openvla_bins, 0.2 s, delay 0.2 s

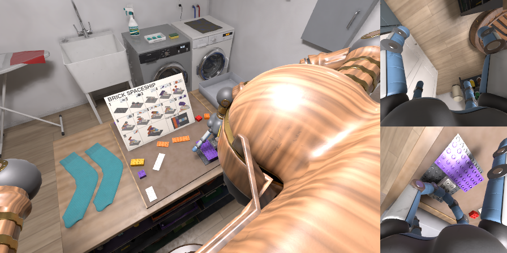R 145 70 913, 0 66 75, -48 -66 58, 0, tips 0 -9 163, 141 0 162, 0 10 163, -140 0 162. L -706 478 380, 0 66 75, 65 -57 51, 195, tips 0 110 179, 110 0 179, 0 -110 179, -110 0 179. Base. Head -50 48. Camera 1669, 0 -66 -75

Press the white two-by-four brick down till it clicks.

128 132 133 128 128 128 0 128 129 128 121 128 134 128 129 129 135 128 134 128 128 128 128 128 128 255 128 128 128 128 128 128 128 128 128 128 128 128 128 128 128 128 128
